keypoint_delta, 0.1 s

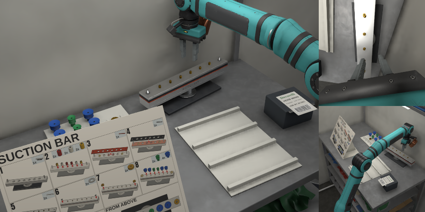R 78 703 1278, 0 100 0, -81 0 58, 38. Base. Camera 849, -3 59 81, 100 4 0

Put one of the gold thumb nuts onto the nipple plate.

R465502456511501505488501494 B500500500
